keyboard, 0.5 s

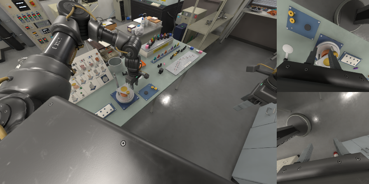R 460 366 191, 0 100 0, 80 0 60, 69. L -29 523 412, 0 100 -1, -59 -1 -80, 38. Base. Camera 1547, 0 82 57, 100 0 0

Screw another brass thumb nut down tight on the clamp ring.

L> d33 f19 w22 q45
